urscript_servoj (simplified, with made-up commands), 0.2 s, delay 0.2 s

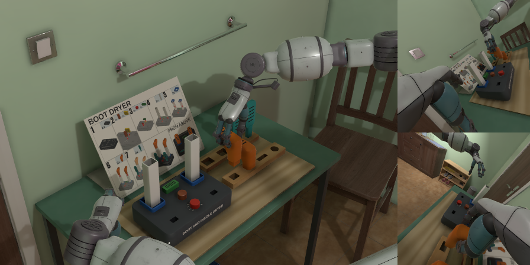R joints 76 51 -76 77 108 -59 -55, 742 -284 193, -4 2 -100, 34 94 0, 41, tips 22 28 153, 29 89 154, 5 89 154. L joints 59 29 -27 54 96 -69 -72, 867 247 213, 18 -38 -91, -38 82 -42, 119, tips 22 14 152, 30 -130 154, 6 -130 154. Torso joints 554. Base. Camera 271 1013 1183, 34 -74 -58, -91 -42 0
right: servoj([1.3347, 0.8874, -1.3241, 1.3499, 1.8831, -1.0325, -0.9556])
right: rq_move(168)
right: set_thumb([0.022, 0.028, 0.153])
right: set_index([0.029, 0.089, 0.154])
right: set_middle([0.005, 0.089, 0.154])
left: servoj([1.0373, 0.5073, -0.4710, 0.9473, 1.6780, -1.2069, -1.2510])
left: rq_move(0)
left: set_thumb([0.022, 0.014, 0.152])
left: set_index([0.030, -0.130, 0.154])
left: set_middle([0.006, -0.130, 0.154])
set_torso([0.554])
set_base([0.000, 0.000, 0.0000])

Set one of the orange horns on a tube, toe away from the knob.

right: servoj([1.4506, 0.8770, -1.3199, 1.4263, 1.8652, -1.1042, -0.8111])
right: rq_move(199)
right: set_thumb([0.024, 0.052, 0.147])
right: set_index([0.030, 0.073, 0.151])
right: set_middle([0.006, 0.079, 0.151])
left: servoj([1.0393, 0.5079, -0.4708, 0.9481, 1.6777, -1.2072, -1.2501])
set_base([0.000, 0.000, 0.0001])
